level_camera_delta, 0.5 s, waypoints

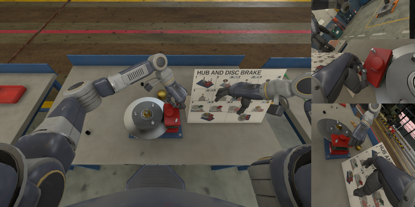R 308 444 276, 0 100 0, -71 0 70, 82, tips 15 -2 125, 24 95 126, 6 95 126, -10 40 66, -22 39 59. L 98 531 325, 5 100 -3, -82 5 58, 7, tips 17 -31 107, 18 -62 109, 7 -44 68, -10 -41 61, -22 -41 55. Base. Head 0 57. Camera 654, 0 84 54, 100 0 0

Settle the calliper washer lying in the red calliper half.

R500500500500500500499t500499500i500500500m500500500r500500500l500500500 L500494500500500500504t500503500i500497500m500500500r500500500l500500500 B500500500
